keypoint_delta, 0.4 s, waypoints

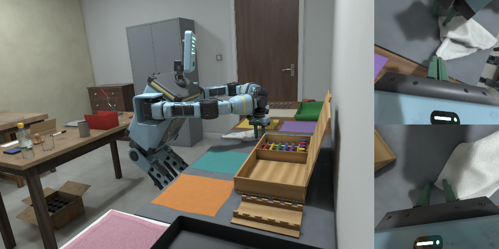R 380 481 1428, 0 100 0, -77 0 64, 30. L 410 438 1560, -22 85 -47, -96 -12 24, 2. Base. Camera 495, -2 25 97, 100 9 0

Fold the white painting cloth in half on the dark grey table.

R500503500497500503503500497 L500500500504501499496500501 B500500500
